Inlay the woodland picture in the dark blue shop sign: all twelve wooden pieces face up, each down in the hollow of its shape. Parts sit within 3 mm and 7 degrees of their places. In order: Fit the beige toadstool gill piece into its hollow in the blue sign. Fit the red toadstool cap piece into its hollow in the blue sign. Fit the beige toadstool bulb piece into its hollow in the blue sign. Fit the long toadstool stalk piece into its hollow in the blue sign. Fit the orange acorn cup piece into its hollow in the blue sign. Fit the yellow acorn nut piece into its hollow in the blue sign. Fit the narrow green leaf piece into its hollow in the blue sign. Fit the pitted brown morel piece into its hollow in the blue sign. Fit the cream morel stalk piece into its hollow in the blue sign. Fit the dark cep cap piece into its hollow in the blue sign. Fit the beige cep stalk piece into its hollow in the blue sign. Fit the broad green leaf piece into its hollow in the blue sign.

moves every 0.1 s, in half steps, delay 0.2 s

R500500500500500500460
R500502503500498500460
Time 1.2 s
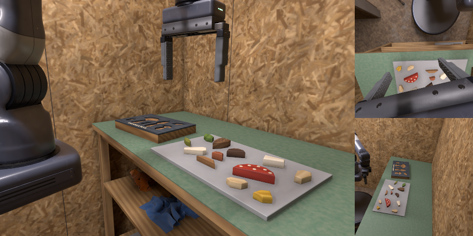C513 R505506364500600500423500563110e427420377

R502506507500494500460
R506522518500484500460
R513540534500470500460
R520558551500454500460
R523572563500444500464
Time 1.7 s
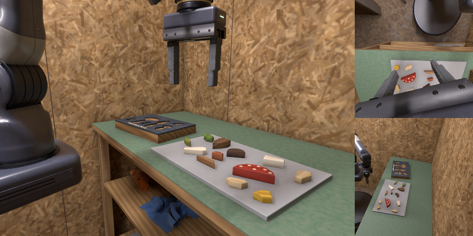C513 R507511368500600500415500553068e430421377

R524580569500438500500
R525582570500436500500
R528582570501436498500
R528582570501436498500
R525582570501436498500
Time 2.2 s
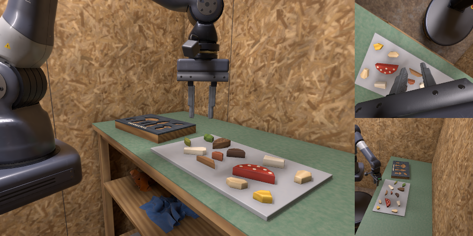C513 R514533386499600500400499497032e445427382

R526580569501438498500
R524572562500444500500
R519562552500452500500
R512542536501466498500
R507522519501482498500
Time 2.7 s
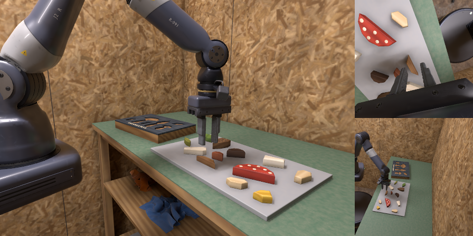C513 R520554404499600500417499445032e461438391

R502508507501494498500
hold
hold
R500498500500500500500
hold
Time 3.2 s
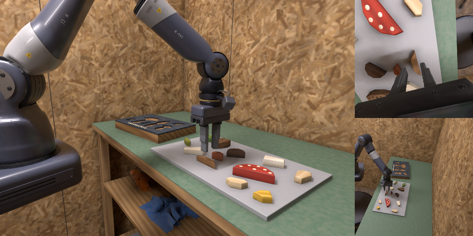C513 R522557406500600500422500438032e463440393

hold
R495506503500502500500
R491516508500506500500
R491528508
R495538503
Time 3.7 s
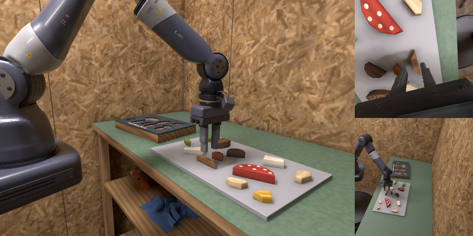C513 R521559408500600500421500439032e464440394

R497536500500502500500
R498526499
R498514499
hold
hold
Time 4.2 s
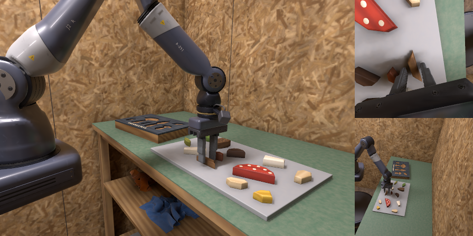C513 R520567408500600500420500440032e468444395

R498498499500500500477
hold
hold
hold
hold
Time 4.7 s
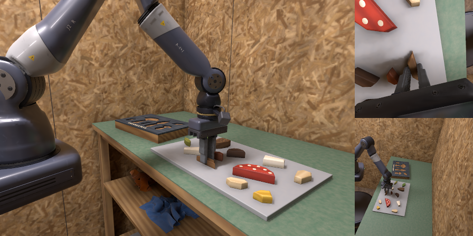C513 R520567408500600500420500440016e468444395

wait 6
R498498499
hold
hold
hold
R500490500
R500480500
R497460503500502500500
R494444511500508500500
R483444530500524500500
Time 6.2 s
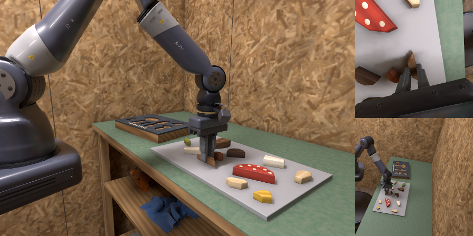C513 R520564408500600500420500441016e465442394

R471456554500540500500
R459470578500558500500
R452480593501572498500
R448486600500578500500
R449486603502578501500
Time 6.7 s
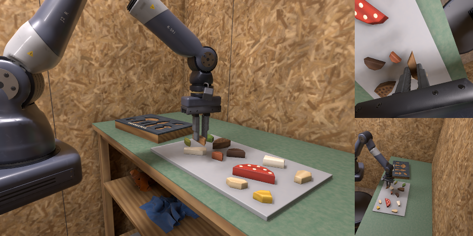C513 R513552422500600500403500474016e455435401

R449490603503580500500
R447494602503580500500
R447498602502580501500
R448500600502580501500
R448500600501580498500
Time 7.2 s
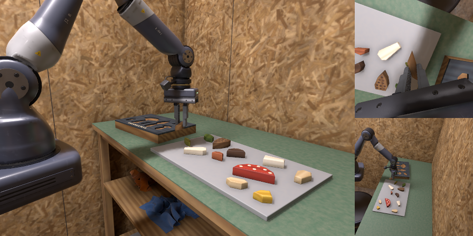C513 R498550450500600500412500547016e448436414

R447500602501580498500
R447500602502580501500
R448498600503580500500
R448498600503582500500
R447498602503582500500
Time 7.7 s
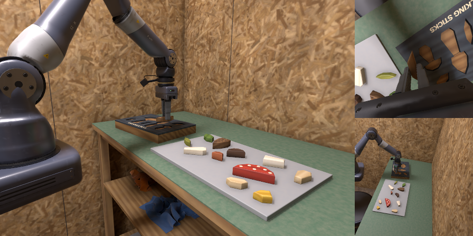C513 R484550478500600499468501595016e442440428

R450500601503580500500
R448502600503580500500
R452504593502574501500
R455508585502568501500
R466510566501554498500
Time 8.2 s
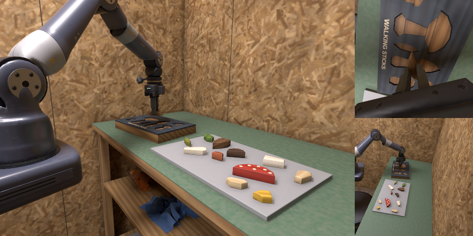C513 R470550507500600500542500591016e436451443

R477510543501536498500
R489508519502518501500
R499506504502506501500
hold
R500500497
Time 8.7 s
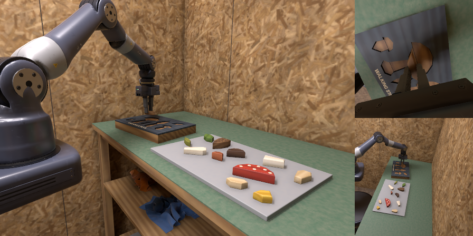C513 R463553520500600499571500570016e434458450

R500498497
hold
hold
hold
R501498496
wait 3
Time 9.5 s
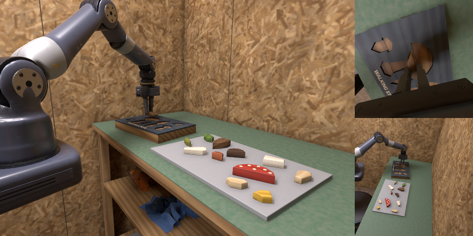C513 R463554520500600500571500570016e435458450

R497502497
R497508497
R497518497
R500524497
R500520497
R500514497
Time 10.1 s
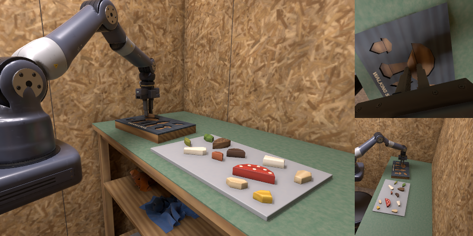C513 R463558520500600500571500570016e435459451

R500510497
R500510497
hold
hold
R500500497500500500510
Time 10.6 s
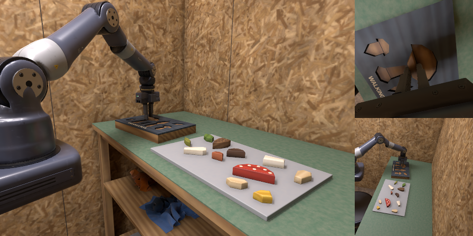C513 R463561520500600500571500570016e435461452

R500500497500500500508
hold
hold
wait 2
R500490500
R501480498
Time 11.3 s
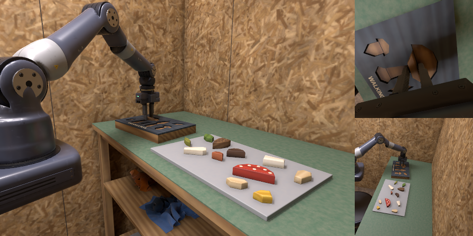C513 R463561520500600500571500570024e435461452

R504464493500498500500
R508452484500496500540
R522454461500486500540
R539466434500474500540
R557482407500464500540
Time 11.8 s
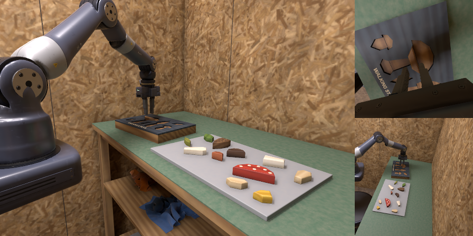C513 R465552516500600500567500574034e435454447

R569494386499458502540
R576498376499454502540
R575496378500452500540
R575498375500450500540
R576498374500450500500
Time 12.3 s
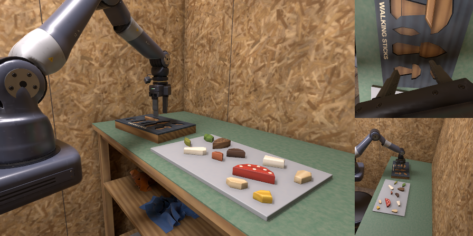C513 R484550486500600500533500594079e443443430

R574498377500452500500
R574498377498452499500
R575498375498452499500
R576500374498452499500
R576500376498452499500
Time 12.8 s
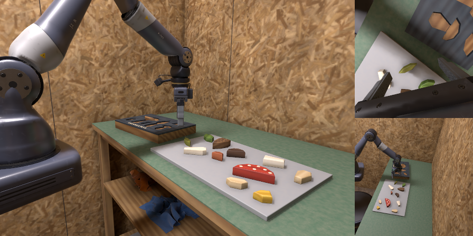C513 R505550452499600501487499599110e452438413

R575498375498450499500
R575498375500450500500
R576500376500452500500
R576502376498452499500
R572502378498452499500
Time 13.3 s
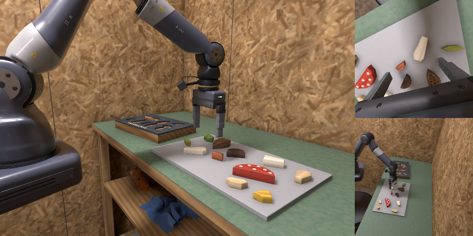C513 R526550418499600501445498583110e463440397

R570512384498454499500
R566524391498456499500
R548530420498468499500
R531530447498480499500
R516524474498488499500
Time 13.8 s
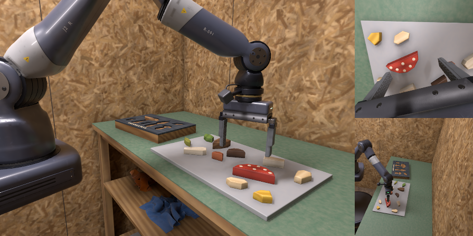C513 R544554389499600501417499555110e474449384

R504516493
R499506502
hold
hold
hold
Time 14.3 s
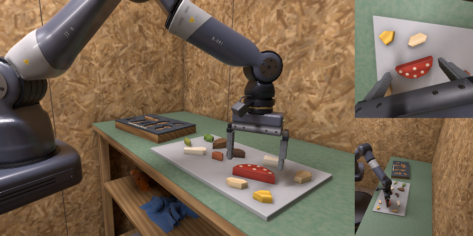C513 R546558385500600500414500551110e477452382

hold
hold
R497498503
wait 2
R497500500
hold
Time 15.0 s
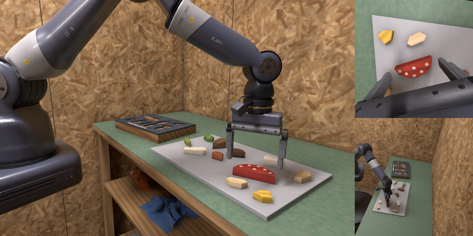C513 R546558386500600500414500551110e477452383

R500504500500498500500
R503512500500496500500
R503522500500496500500
R500530500
R500530500
R498522499
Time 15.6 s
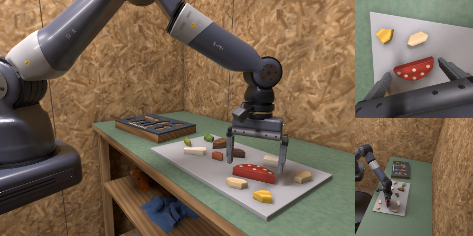C513 R547563386500600500413499549110e479455383

R498512499
hold
hold
R499498502500500500483
hold
hold
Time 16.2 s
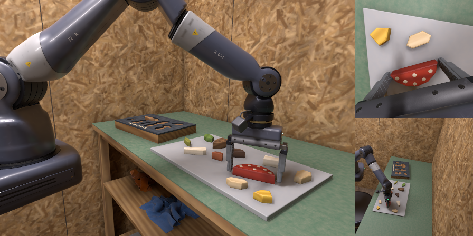C513 R547567386500600500413499549110e480457383

hold
hold
hold
R498492499
R497480500
R496460505
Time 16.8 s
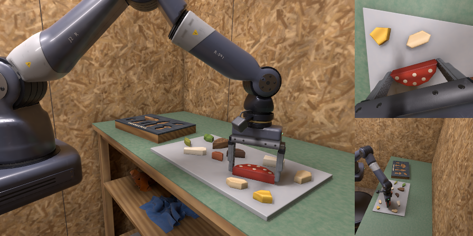C513 R547566386499600500413499549101e480457383

R491446514
R477450538500502500500
R459458565500504500500
R443472593500506500500
R431484614500508500500
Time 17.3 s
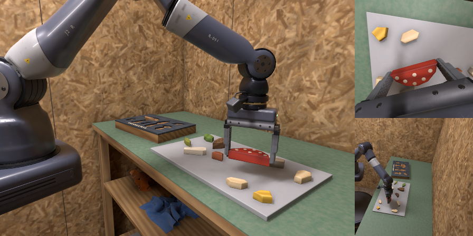C513 R542555394500600500413500550101e473448387

R426488623500508500500
R424488626502506501500
R425488625502506501500
R425490625502508501500
R424490626502508501500
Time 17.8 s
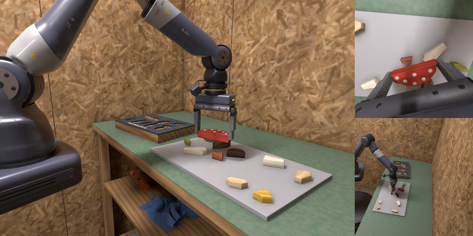C513 R522551427500600500417500556101e461440402

R424490626500508500500
R425492625500508500500
R428496625503506500500
R426498623503506500500
R425498625502508501500
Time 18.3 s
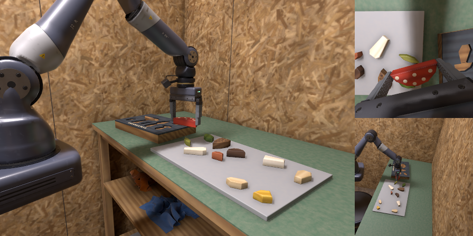C513 R501549462500600500421500562101e451440419

R426498623502508501500
R425500625502508501500
R426500623502508501500
R426500623500508500500
R430504616500506500500
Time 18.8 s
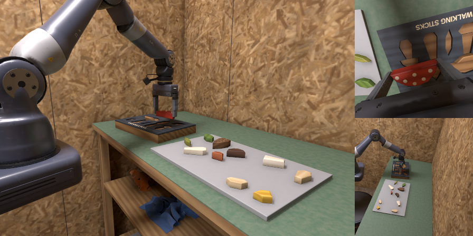C513 R480549497499600499426500568101e442447436

R435508607503506500500
R453510578
R469510550502502501500
R485508524502502501500
R496506507
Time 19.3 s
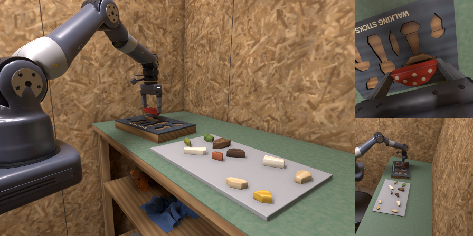C513 R465552522499600499430500571101e436460451

R501502498
hold
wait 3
R501496496
R502496494
hold
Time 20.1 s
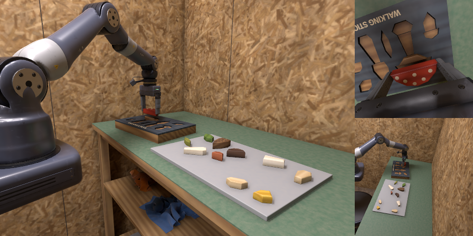C513 R465553523499600500430499571101e436460451

hold
hold
R501504498
R503510500
R502518501
R500524500
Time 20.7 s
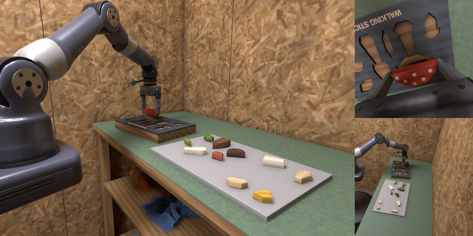C513 R465554523499600500430499571101e436461452

R500522497
R500516497
R500512497
R500508497
hold
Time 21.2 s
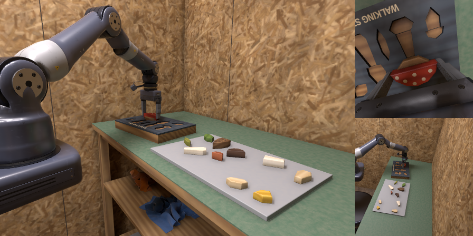C513 R465560523499600500430499571101e437464453

hold
R500500497500500500510
hold
hold
hold
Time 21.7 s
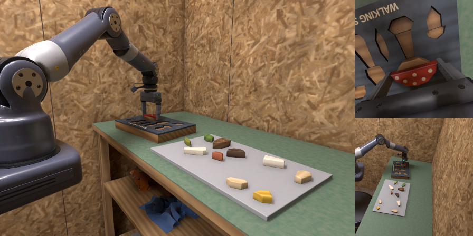C513 R465560523499600500430500571109e437464453

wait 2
R501492498
R501482498
R504466493501502498500
R507452482501504498460
R517456457500510500460
